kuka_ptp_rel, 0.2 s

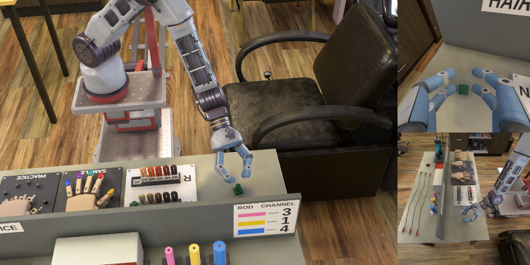R joints -51 39 117 51 -32 66, 771 437 67, 73 24 -64, 32 -95 1, 31, tips 18 -24 147, 18 23 147, -18 23 147, -18 -24 147. Torso joints 405. Camera 1620 322 1077, -72 1 -69, 6 100 -5

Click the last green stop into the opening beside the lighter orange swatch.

PTP_REL {A1 -0.19, A2 0.03, A3 0.14, A4 -0.19, A5 -0.39, A6 0.55}
GRIP(31.2)
